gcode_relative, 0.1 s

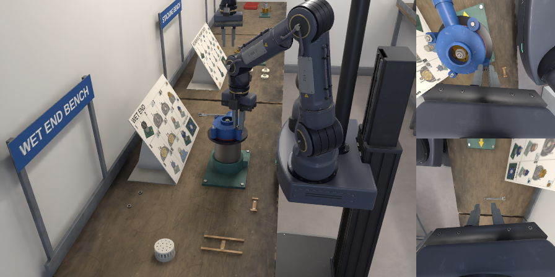R 402 -307 402, 0 0 -100, 99 15 0, 25. L 316 46 226, 0 0 -100, -94 33 0, 12. Base. Camera 181 1218 888, 18 -84 -52, -98 -19 -3

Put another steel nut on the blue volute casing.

T2 G91 G1 X0.0 Y0.0 Z0.0 A0.0 B0.0 C-12.8 S9.1
